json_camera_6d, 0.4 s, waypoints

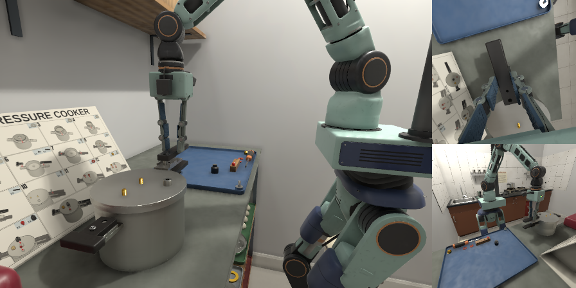R -115 -1 605, -2 97 23, 97 7 -24, 29. Base. Camera 1124, 2 -97 -23
{"arm": {"position": [-0.115, -0.001, 0.605], "rotation": [0.247, -0.216, 0.945, 0.969, 0.075, -0.236], "gripper": 0.029}, "base": [0.000, 0.000, 0.000]}

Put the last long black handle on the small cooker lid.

{"arm": {"position": [-0.115, 0.007, 0.607], "rotation": [0.247, -0.216, 0.945, 0.969, 0.075, -0.236], "gripper": 0.000}, "base": [0.000, 0.000, 0.000]}
